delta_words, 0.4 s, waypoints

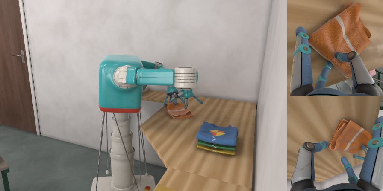R 258 453 1378, 3 92 40, 10 -40 91, 46, tips 0 -30 123, 96 0 109, 0 30 123, -96 0 109. L 217 518 1562, 18 86 -48, 29 -51 -81, 4, tips 0 8 121, 83 0 119, 0 -10 122, -76 0 122. Base. Camera 564, 0 28 96, 100 0 0

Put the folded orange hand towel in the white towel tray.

R down 1 tipaway 0 close 1t500500500i500500500m500500500r499500499 L right 0 tipaway 0 close 4t500478483i502500498m500534471r500500500 B485490606
